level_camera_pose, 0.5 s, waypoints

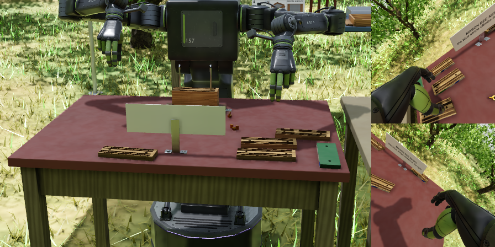R -251 399 1856, 0 100 0, -15 0 -99, 69, tips 15 5 125, 24 89 126, 6 89 126, -10 40 66, -21 39 60. L 273 467 1635, -2 100 2, 15 -2 99, 69, tips 15 -4 125, 24 -88 125, 6 -89 125, -10 -40 66, -21 -39 59. Base. Camera 616, -1 32 95, 100 2 0
R437600714500600500485500401069t500500500i500500500m500500500r500500500l500500500 L568617659498600502515498599069t500500500i500500500m500500500r500500500l500500500 B500500500

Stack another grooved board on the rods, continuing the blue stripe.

R437600714500600500485500401071t500499500i499500500m500501500 L553641618497600501515500599070m500499500
